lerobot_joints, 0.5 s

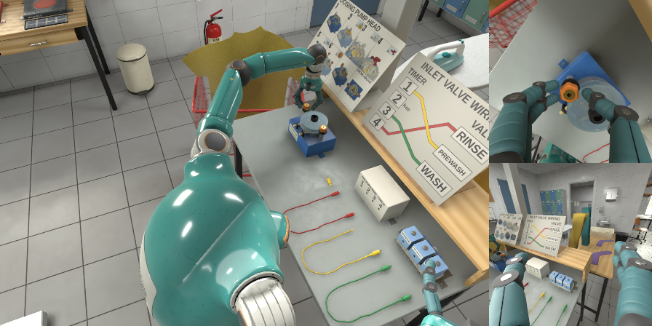R joints 11 63 65 132 99 -66 94, 376 -366 426, 88 47 -7, 48 -88 4, 126, tips 0 -75 146, 12 74 147, -12 74 147. L joints 90 82 -72 67 -81 92 -41, 527 502 139, -1 1 -100, 69 -72 -1, 34, tips 0 26 146, 12 -25 146, -12 -25 147. Torso joints 456. Base. Camera -79 -435 1050, 21 61 -76, 94 -34 -1
{"right_j1.pos": 10.9, "right_j2.pos": 63.5, "right_j3.pos": 64.9, "right_j4.pos": 132.0, "right_j5.pos": 98.7, "right_j6.pos": -65.9, "right_j7.pos": 93.9, "right_grip.pos": 100, "right_thumb_x.pos": 0.0, "right_thumb_y.pos": -74.9, "right_thumb_z.pos": 145.6, "right_index_x.pos": 11.5, "right_index_y.pos": 73.6, "right_index_z.pos": 146.7, "right_middle_x.pos": -11.5, "right_middle_y.pos": 73.6, "right_middle_z.pos": 146.7, "left_j1.pos": 90.2, "left_j2.pos": 82.5, "left_j3.pos": -71.9, "left_j4.pos": 67.4, "left_j5.pos": -81.1, "left_j6.pos": 91.6, "left_j7.pos": -40.5, "left_grip.pos": 27, "left_thumb_x.pos": 0.0, "left_thumb_y.pos": 26.1, "left_thumb_z.pos": 145.6, "left_index_x.pos": 11.5, "left_index_y.pos": -25.2, "left_index_z.pos": 146.4, "left_middle_x.pos": -11.5, "left_middle_y.pos": -25.1, "left_middle_z.pos": 146.8, "t1.pos": 456.2, "forward.pos": 0.0, "left.pos": 0.0, "turn_left.pos": 0.0}

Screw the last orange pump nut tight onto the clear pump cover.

{"right_j1.pos": 10.9, "right_j2.pos": 63.5, "right_j3.pos": 64.9, "right_j4.pos": 132.0, "right_j5.pos": 98.8, "right_j6.pos": -65.9, "right_j7.pos": 93.9, "right_grip.pos": 100, "right_thumb_x.pos": 0.0, "right_thumb_y.pos": -74.9, "right_thumb_z.pos": 145.6, "right_index_x.pos": 11.5, "right_index_y.pos": 73.6, "right_index_z.pos": 146.8, "right_middle_x.pos": -11.5, "right_middle_y.pos": 73.6, "right_middle_z.pos": 146.8, "left_j1.pos": 90.5, "left_j2.pos": 82.5, "left_j3.pos": -72.3, "left_j4.pos": 67.1, "left_j5.pos": -81.1, "left_j6.pos": 91.5, "left_j7.pos": 22.0, "left_grip.pos": 27, "left_thumb_x.pos": 0.0, "left_thumb_y.pos": 26.7, "left_thumb_z.pos": 145.6, "left_index_x.pos": 11.5, "left_index_y.pos": -24.9, "left_index_z.pos": 146.4, "left_middle_x.pos": -11.5, "left_middle_y.pos": -25.4, "left_middle_z.pos": 146.8, "t1.pos": 456.2, "forward.pos": 0.0, "left.pos": 0.0, "turn_left.pos": 0.0}
